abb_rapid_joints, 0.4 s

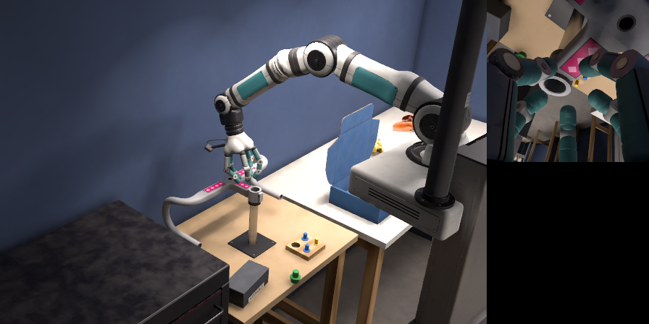R joints -11 70 60 1 70 111, 645 120 252, -34 -4 -94, -16 -98 11, 44, tips 0 -30 147, 29 -10 147, 18 24 146, -17 24 147, -28 -9 146. Torso joints 970. Base. Camera -636 1321 1251, 65 -60 -47, -66 -75 4
MoveAbsJ [-11.0,69.9,60.3,1.3,69.5,110.8], vmax, fine, tool0;
g_MoveTo 43.8;
Set_thumb [0.0,-30.0,146.8];
Set_index [29.1,-9.6,146.9];
Set_middle [17.6,24.1,146.4];
Set_ring [-17.4,24.3,146.7];
Set_little [-28.2,-8.9,146.4];
Set_torso [970.3];
Set_base [0.0,0.0,0.0];

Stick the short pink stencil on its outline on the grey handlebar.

MoveAbsJ [-11.2,66.6,69.1,1.6,64.1,111.2], vmax, fine, tool0;
g_MoveTo 43.7;
Set_thumb [0.0,-29.8,146.8];
Set_index [28.6,-9.4,146.7];
Set_middle [17.4,24.0,146.4];
Set_ring [-17.4,24.6,146.7];
Set_little [-28.4,-8.9,146.4];
